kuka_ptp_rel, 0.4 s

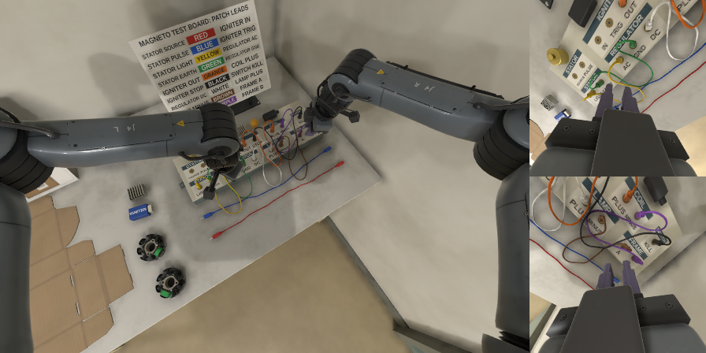R joints 97 26 -114 72 -58 7 52, 646 -177 140, 22 11 -97, 97 -5 22, 20. L joints 98 19 -110 100 -76 -9 138, 501 102 140, 22 11 -97, -51 -83 -22, 20. Torso joints 426. Base. Head -3 66. Camera 219 -3 736, 40 -2 -92, -5 -100 0

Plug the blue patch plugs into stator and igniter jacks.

R: PTP_REL {A1 2.01, A2 -3.80, A3 -6.32, A4 0.68, A5 -4.23, A6 -3.64, A7 -7.01}
R: GRIP(14.9)
L: PTP_REL {A1 4.57, A2 -4.65, A3 -8.94, A4 -0.09, A5 1.51, A6 12.40, A7 -7.99}
L: GRIP(16.8)
